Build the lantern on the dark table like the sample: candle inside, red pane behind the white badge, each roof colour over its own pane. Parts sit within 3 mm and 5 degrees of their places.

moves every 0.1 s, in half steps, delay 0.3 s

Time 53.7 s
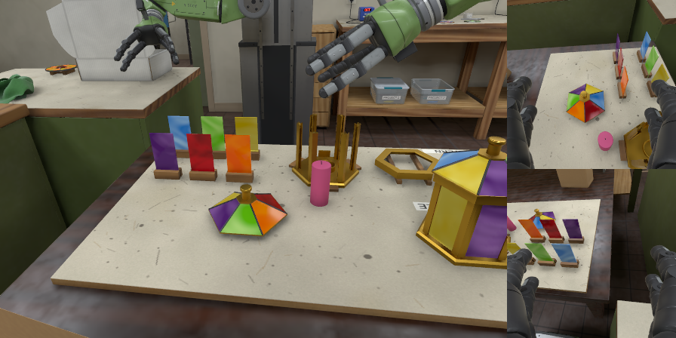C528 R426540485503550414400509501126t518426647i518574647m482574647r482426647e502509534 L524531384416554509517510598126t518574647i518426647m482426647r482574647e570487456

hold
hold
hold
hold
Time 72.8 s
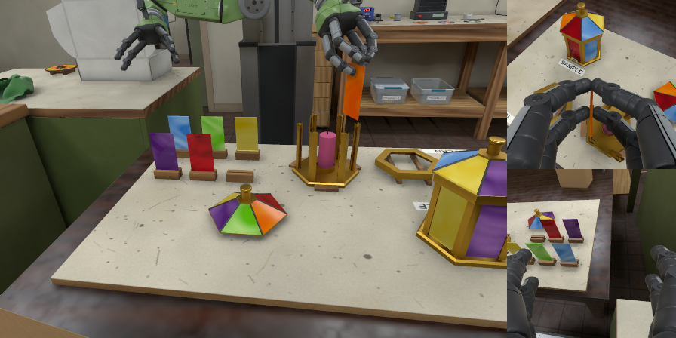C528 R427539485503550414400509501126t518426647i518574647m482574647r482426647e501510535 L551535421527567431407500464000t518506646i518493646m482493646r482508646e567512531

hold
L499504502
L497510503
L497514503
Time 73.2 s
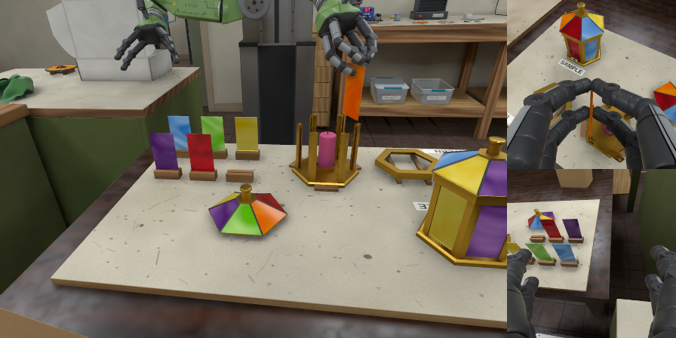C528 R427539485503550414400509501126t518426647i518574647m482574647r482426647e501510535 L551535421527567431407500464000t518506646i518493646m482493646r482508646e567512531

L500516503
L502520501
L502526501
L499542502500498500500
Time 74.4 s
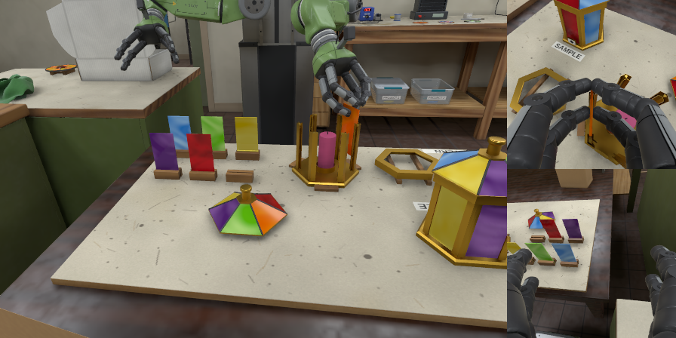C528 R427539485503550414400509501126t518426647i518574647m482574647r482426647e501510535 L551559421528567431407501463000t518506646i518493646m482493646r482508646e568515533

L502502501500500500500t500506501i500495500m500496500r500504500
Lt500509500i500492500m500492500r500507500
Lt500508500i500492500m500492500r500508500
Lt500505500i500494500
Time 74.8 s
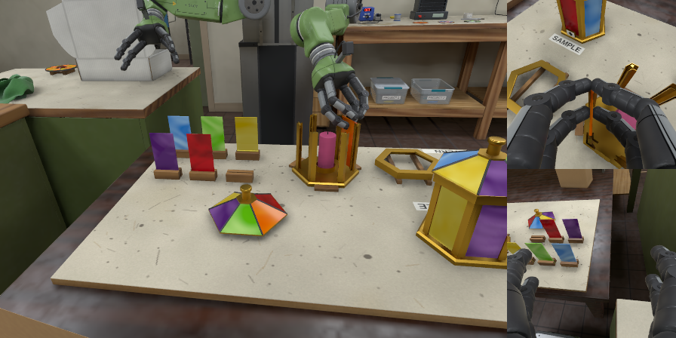C528 R427539485503550414400509501126t518426647i518574647m482574647r482426647e501510535 L551565421528567431407500462000t518506646i518493646m482492646r482508646e568515533

L499500502r500503500
Lm500499500
hold
hold
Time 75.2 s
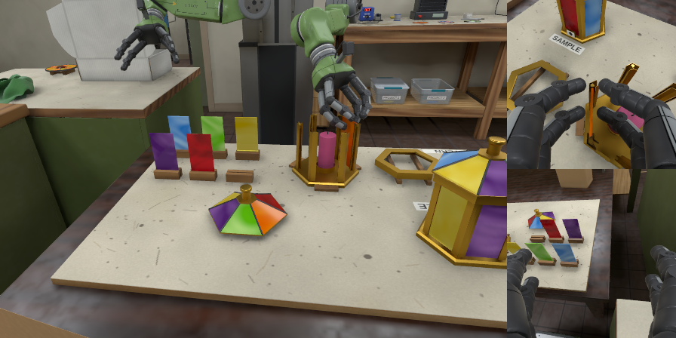C528 R427539485503550414400509501126t518426647i518574647m482574647r482426647e501510535 L551565421528567431407500462014t518515646i518485646m482485646r482515646e568515533

L502482501
L499466502501504498500
L486458504503518490500
L472460508506534481500
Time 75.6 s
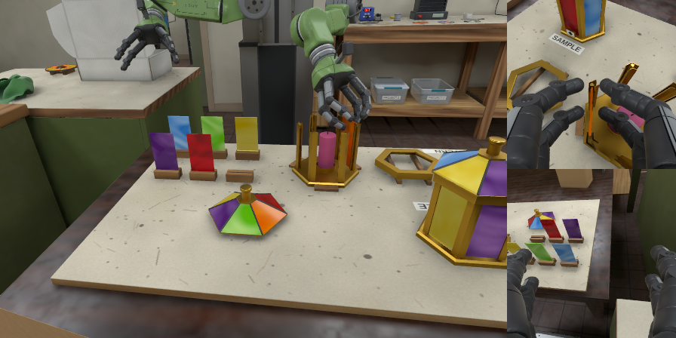C528 R427539485503550414400509501126t518426647i518574647m482574647r482426647e501510535 L551565421528567431407500462016t518516646i518484646m482484646r482516646e568515533

L466474513508550472500
L463488513510562467500
L464498514508568462500
L466502515507570461500
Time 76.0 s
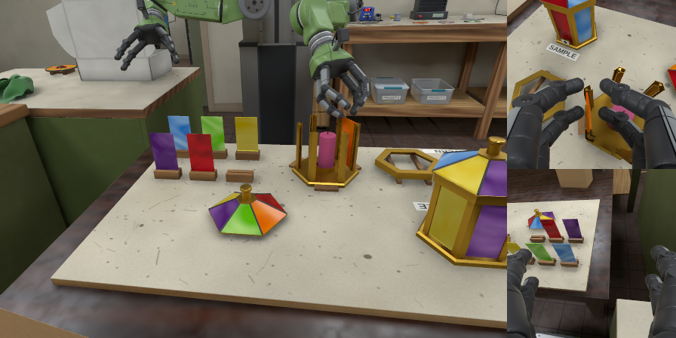C528 R427539485503550414400509501126t518426647i518574647m482574647r482426647e501510535 L548557422524567429404508475016t518516646i518484646m482484646r482516646e569514534

L467504517504570461500
L470504516501570462500t500501500
L471504515498570462500
L474504515496570462500
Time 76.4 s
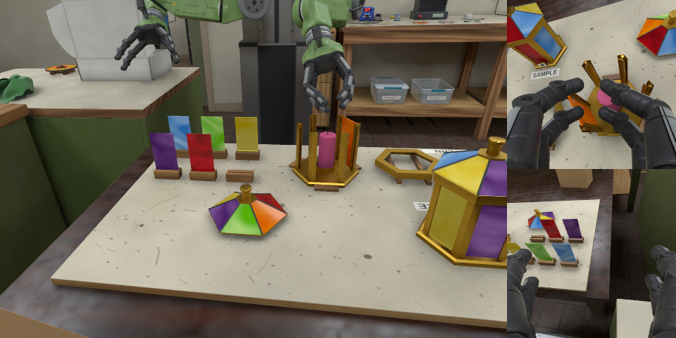C528 R427539485503550414400509501126t518426647i518574647m482574647r482426647e501510535 L539556425507567426408534522016t518516646i518484646m482484646r482516646e572512539

L475504513493570462500
L477504515493570462500
L477504512490572462500
L478502510487572463500i500499500m500499500r500501500
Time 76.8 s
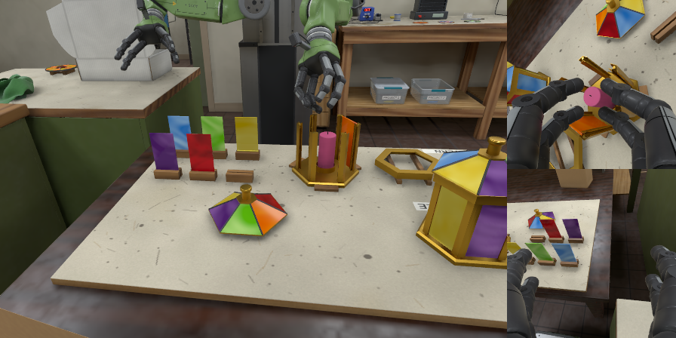C528 R427539485503550414400509501126t518426647i518574647m482574647r482426647e501510535 L533557428488568427443556561017t518517646i518484646m482484646r482516646e573511543

L478502510485570466500
L478500507482570466500
L476500506480572467500
L475500505480572467500
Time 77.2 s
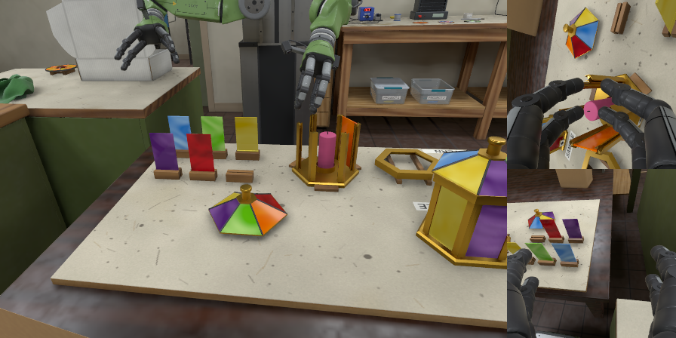C528 R427539485503550414400509501126t518426647i518574647m482574647r482426647e501510535 L527558431471568433496569572017t518517646i518484646m482484646r482516646e571511545

L476500503476572469500
L476500503475572471500
L473498501475570474500
L470496501473570477500
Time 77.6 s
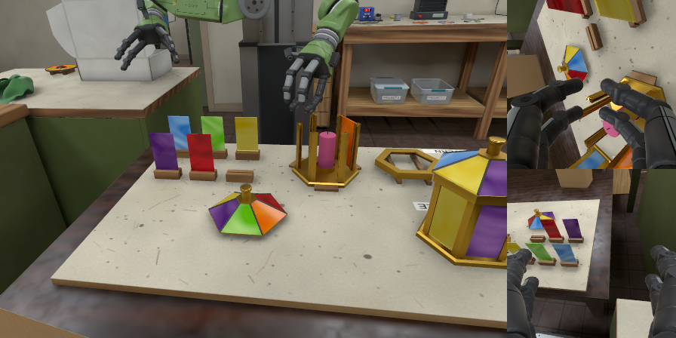C528 R427539485503550414400509501126t518426647i518574647m482574647r482426647e501510535 L522558432455569443546573551018t518517646i518483646m482483646r482517646e567512543

L469496502471570478500
L469496502469570478500
L469496502469572481500
L468494504467572483500
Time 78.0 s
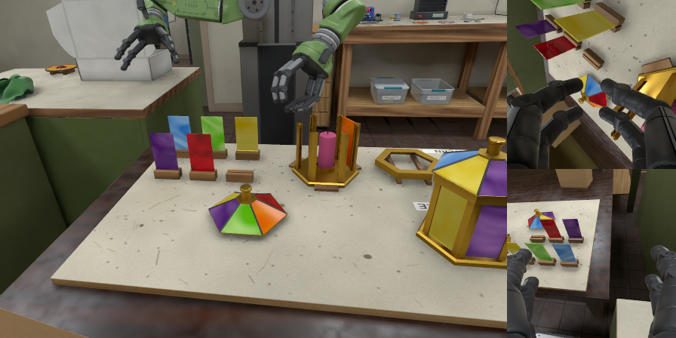C528 R427539485503550414400509501126t518426647i518574647m482574647r482426647e501510535 L516558433442569457575566505018t518517646i518483646m482483646r482517646e565514536

L466494505468570485500
L464494506465570488500
L462494507465572491500
L464496511467572493500
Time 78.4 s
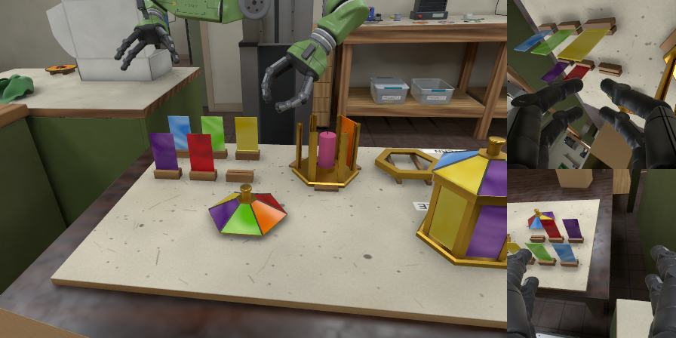C528 R427539485503550414400509501126t518426647i518574647m482574647r482426647e501510535 L509557434434570473572549451018t518517646i518483646m482483646r482517646e563516527

L466498513464570496500
L463500516464570498500
L459506517466566500500
L459514517470558501500
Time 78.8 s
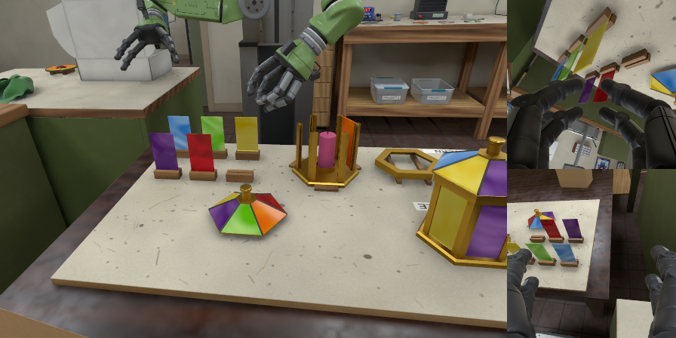C528 R427539485503550414400509501126t518426647i518574647m482574647r482426647e501510535 L501556436429570492537527411018t518517646i518483646m482483646r482517646e561517516

L471520512483536501500
L486522507494514500500
L496514505
hold
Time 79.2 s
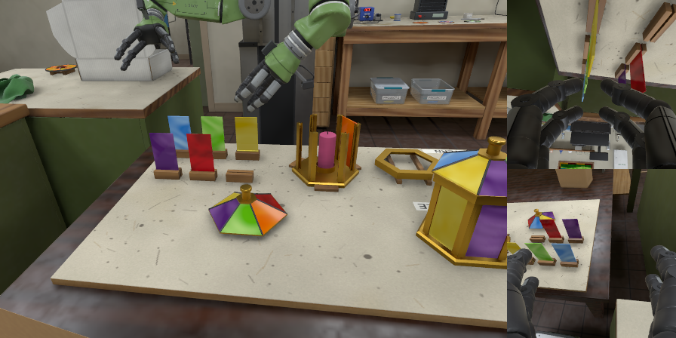C528 R427539485503550414400509501126t518426647i518574647m482574647r482426647e501510535 L492558440430571508491503400018t518517646i518483646m482483646r482517646e559516508

hold
L503508503
L503518503t500498500i500501500m500502500r500498500
L503522503t500495500i500503500m500504500r500496500
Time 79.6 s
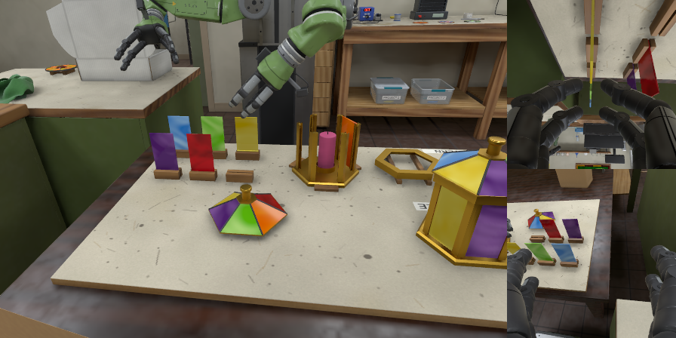C528 R427539485503550414400509501126t518426647i518574647m482574647r482426647e501510535 L490561441430571511485501401018t518517646i518483646m482483646r482517646e558517507

L500522503m500504500
L500518503i500503500m500504500r500496500
L500512503m500502499
L502506501t500493497i500509497m500510496r500490496
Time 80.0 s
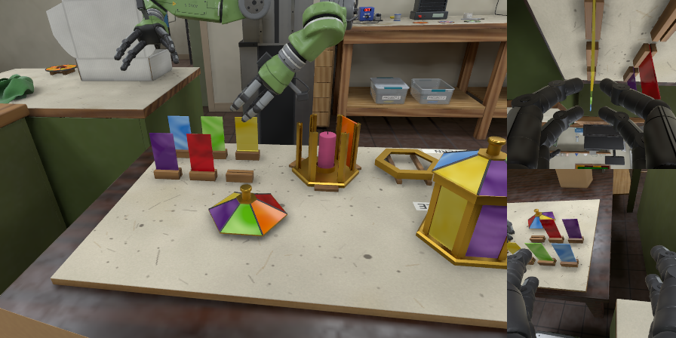C528 R427539485503550414400509501126t518426647i518574647m482574647r482426647e501510535 L491564441430571511485501401015t518515646i518484646m482484646r482516646e558517507

Lt500499500i500500501m500501500r500500501
Lt500496498i500505498m500506498r500494498
Lt500501502i500499502m500498502r500502502
Lt500498501i500502501m500501502r500497501
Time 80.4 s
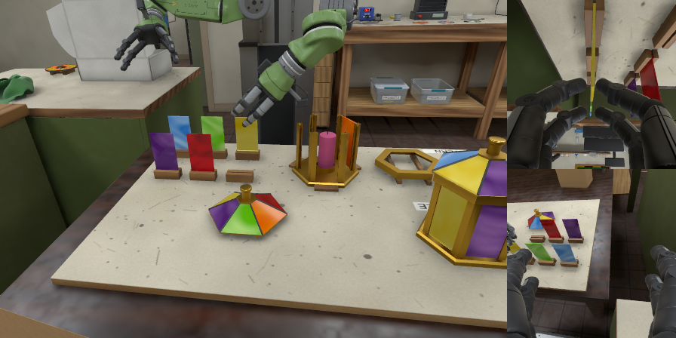C528 R427539485503550414400509501126t518426647i518574647m482574647r482426647e501510535 L491567441430571511485500401007t518511646i518488646m482489645r482511646e558517507

Lm500501502
Lt500496500i500504500m500503500r500496500
Lt500496500i500505500m500505500r500496500
Lt500495498i500508497m500508497r500493497
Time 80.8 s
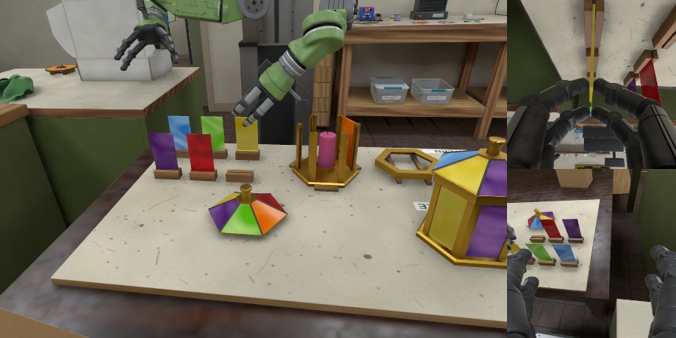C528 R427539485503550414400509501126t518426647i518574647m482574647r482426647e501510535 L491567441430571511485501401003t518508646i518490646m482491646r482508646e558517507

Lt500486492i500521488m500521488r500480488
Lt500478486i500532478m500531478r500468478
Lt500477485i500534477m500533477r500467477
Lt500477485r500467477
Lt500477486
hold
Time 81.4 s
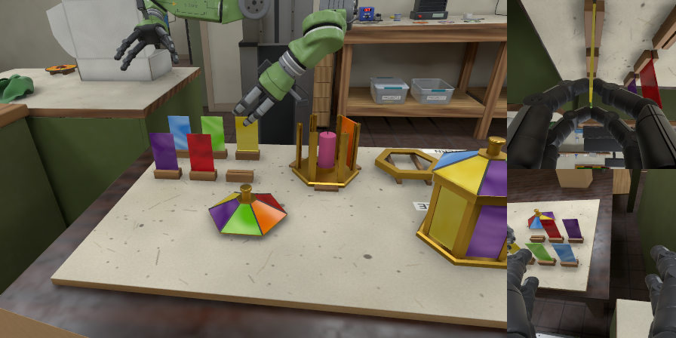C528 R427539485503550414400509501126t518426647i518574647m482574647r482426647e501510535 L491567441430571511485501401000t518505646i518493646m482495645r482505646e558517507

hold
L499484502
L499468502
L500454503
L502446501499496502500
L503444500500482500500
L503446500500468500500
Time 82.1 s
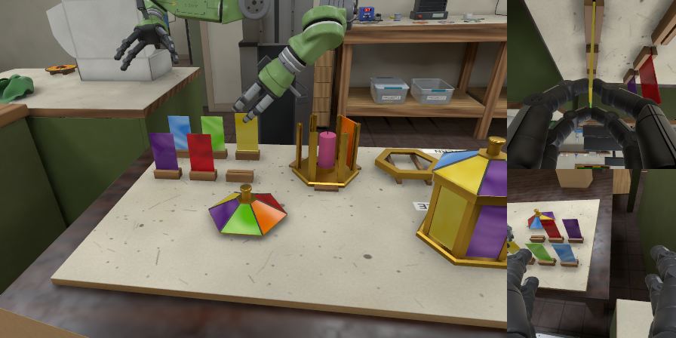C528 R427539485503550414400509501126t518426647i518574647m482574647r482426647e501510535 L491564441430571511485501401000t518505646i518493646m482495645r482505646e558517507

L504450498500458500500
L507454498499452502500
L510458495499450502500
L512460492500450500500
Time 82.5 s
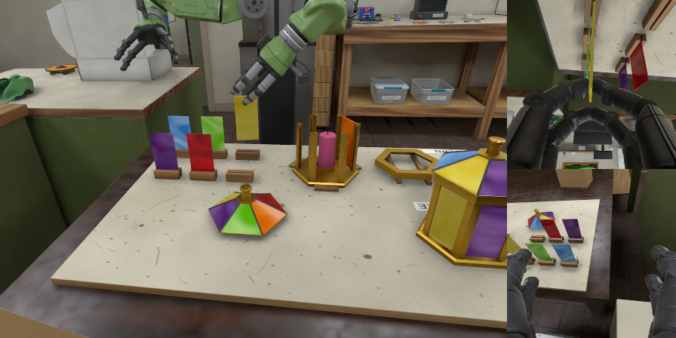C528 R427539485503550414400509501126t518426647i518574647m482574647r482426647e501510535 L491553440430571502498500400000t518505646i518493646m482495645r482505646e559516512

L515460489500450500500
L516462487500452500500
L520468483500452500500
L523472480499450502500
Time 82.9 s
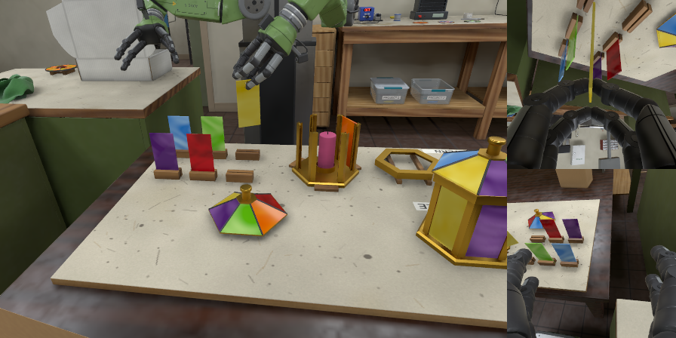C528 R427539485503550414400509501126t518426647i518574647m482574647r482426647e501510535 L493544438434571477533500406000t518505646i518493646m482495645r482505646e563516522

L527476478499450502500
L530478478500450500500
L531484476500450500500
L532490475500450500500
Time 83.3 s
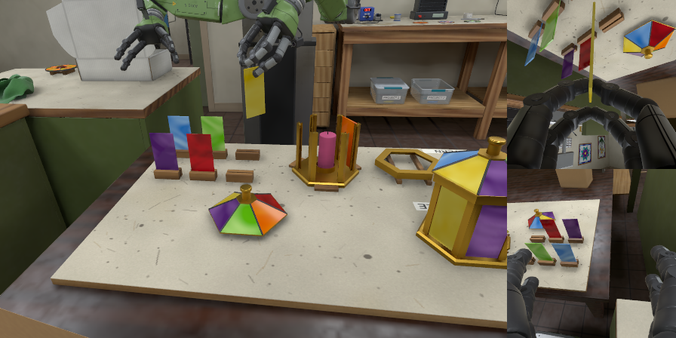C528 R427539485503550414400509501126t518426647i518574647m482574647r482426647e501510535 L498537434446571454565500424000t518505646i518493646m482495645r482505646e566515527

L532494475500450500500
L532496472498450499500
L533498473498450499500
L532498475500448500500
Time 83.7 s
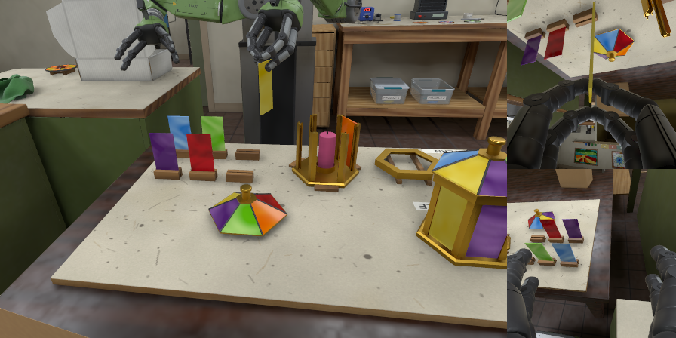C528 R427539485503550414400509501126t518426647i518574647m482574647r482426647e501510535 L505533428466571438588500452000t518505646i518493646m482495645r482505646e566514527

L532498475500448500500
L533498473500450500500
L533500473500450500500
L533500473500452500500
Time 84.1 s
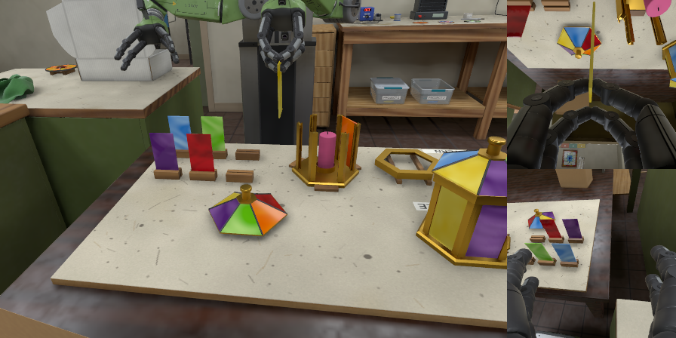C528 R427539485503550414400509501126t518426647i518574647m482574647r482426647e501510535 L512533422491571430599500487000t518505646i518493646m482495645r482505646e564514523

L532500475500460500500
L530502478500472500500
L524506484500486500500
L516508490500494500500
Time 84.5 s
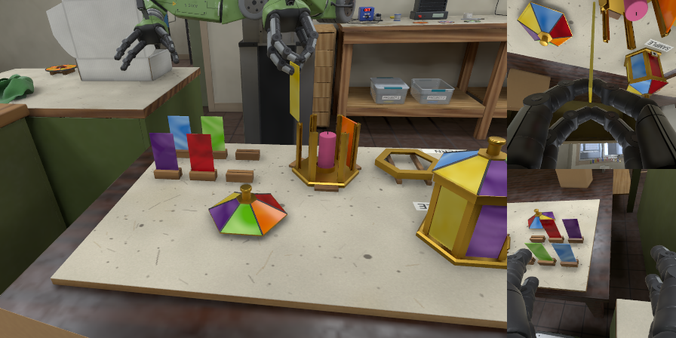C528 R427539485503550414400509501126t518426647i518574647m482574647r482426647e501510535 L520533416516571431597500523000t518505646i518493646m482495645r482505646e557513515

L508508497
L503508500
hold
hold
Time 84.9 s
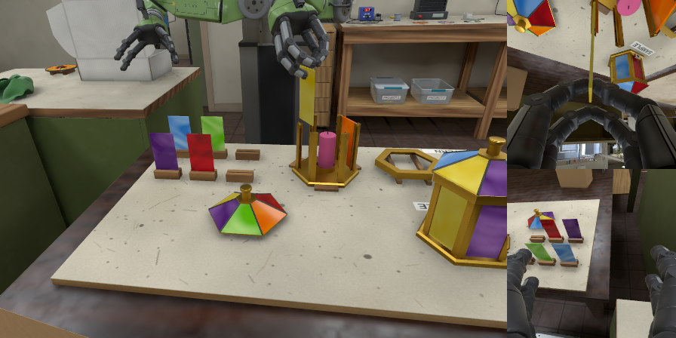C528 R427539485503550414400509501126t518426647i518574647m482574647r482426647e501510535 L525534411526571434593500536000t518505646i518493646m482495645r482505646e555513511

hold
hold
hold
hold
hold
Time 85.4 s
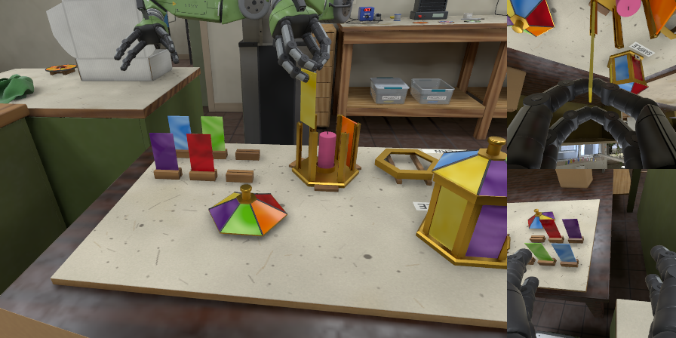C528 R427539485503550414400509501126t518426647i518574647m482574647r482426647e501510535 L526535411526571434593500536000t518505646i518493646m482495645r482505646e555513511

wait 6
L499504504
L498510506
L499514504
L499516502
L502518501
L502524501
L502540501
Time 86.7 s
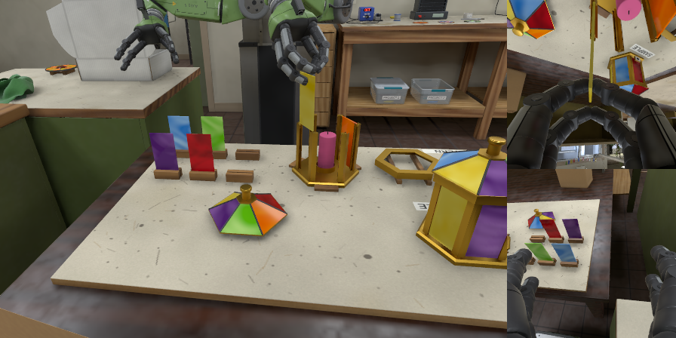C528 R427539485503550414400509501126t518426647i518574647m482574647r482426647e501510535 L525537412526571434593500536000t518505646i518493646m482495645r482505646e555513512

L502558501500502500500
L502570501
L502574501
L502568504
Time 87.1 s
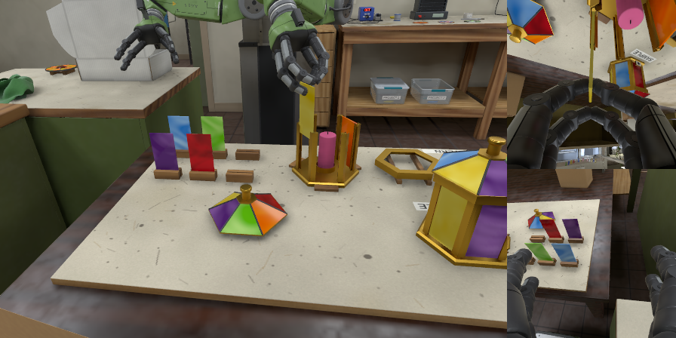C528 R427539485503550414400509501126t518426647i518574647m482574647r482426647e501510535 L525544412526571434593500536000t518505646i518493646m482495645r482505646e556514513

L502556504
L500538503
L502522501t500483490i500527484m500526484r500474484
Lt500494497i500510496m500509496r500490496
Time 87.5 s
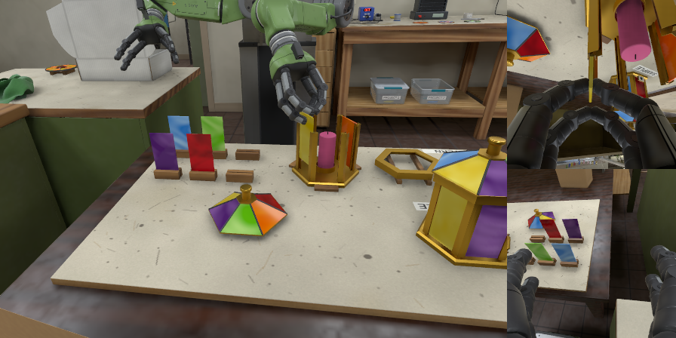C528 R427539485503550414400509501126t518426647i518574647m482574647r482426647e501510535 L526559411526571434593500536000t518505646i518493646m482495645r482505646e557516514

L500502503t500501500i500499500m500499500r500501500
Lt500501500m500499500r500501500
Lt500501500i500498500m500499500r500502500
Lt500502499i500498499m500499499r500502499
